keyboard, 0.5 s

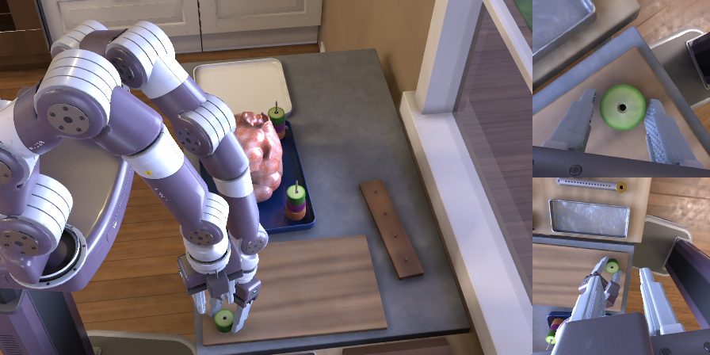R -89 1061 640, 0 100 0, -92 0 -39, 40. L -85 1361 774, -22 93 -30, -78 1 62, 53. Base. Camera 2195, 0 76 65, 100 0 0

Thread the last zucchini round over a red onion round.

L> w1 x9
